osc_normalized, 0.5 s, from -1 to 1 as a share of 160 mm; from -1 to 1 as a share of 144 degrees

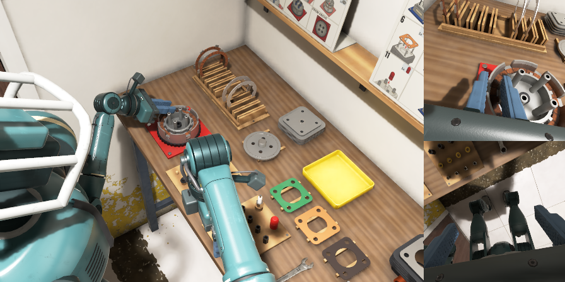R 349 -49 288, 0 0 -100, 0 -100 0, 110. L 402 511 67, 86 17 -49, 20 -98 0, 19. Base. Camera 214 -482 1047, 21 63 -75, 95 -32 0

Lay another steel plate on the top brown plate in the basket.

[0.000, 0.000, 0.000, 0.000, 0.000, 0.000, -1.00, 0.097, -0.029, 0.305, 0.046, 0.017, -0.006, 0.41, 0.000, 0.000, 0.000]
